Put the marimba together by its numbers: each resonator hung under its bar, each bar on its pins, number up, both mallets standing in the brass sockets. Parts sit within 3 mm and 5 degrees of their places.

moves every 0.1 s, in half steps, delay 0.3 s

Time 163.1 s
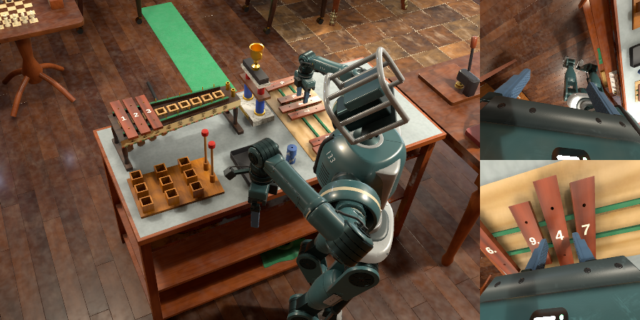C545 R583882724500600500542500409048e629812667 L521783480500600499522501597110e569743424

R497524501
R495546502
R495548502
R497538501
R500520500
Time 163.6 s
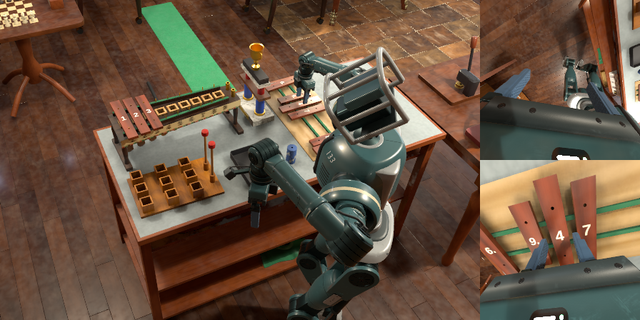C545 R582886724500600500542500409048e627815667 L522783480500600499522501597110e569743424

R500506500
hold
hold
R500500500500500500483
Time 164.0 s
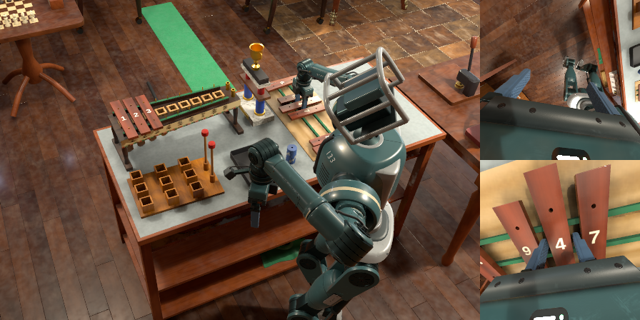C545 R582893724500600500543500410048e624818666 L521783480500600499522501597110e569743424

hold
hold
hold
hold
hold
